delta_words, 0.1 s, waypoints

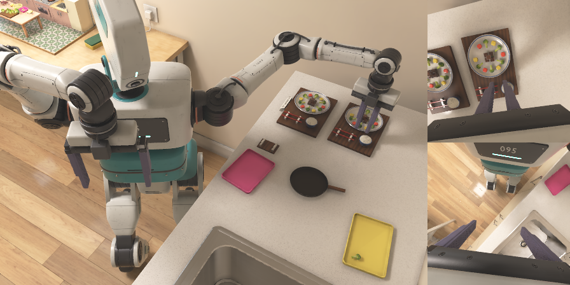R -219 713 551, 0 100 0, 100 0 2, 128. L 490 932 942, 0 100 1, 82 0 -58, 24. Base. Camera 991, 0 73 68, 100 0 0

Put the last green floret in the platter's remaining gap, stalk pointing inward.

R near 1 L left 11 up 5 near 50 cw 4 B500500501
